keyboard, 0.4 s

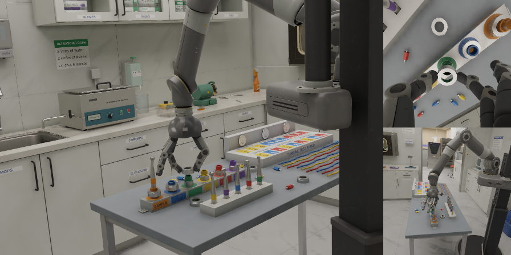R -39 416 1448, 0 100 0, -100 0 2, 36, tips 0 -30 176, 30 95 177, 0 28 178, -30 94 176. Base. Camera 1338, -1 19 98, 100 6 0

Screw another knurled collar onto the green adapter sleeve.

> f20 x15 thumb 0 -1 1 middle 0 1 0
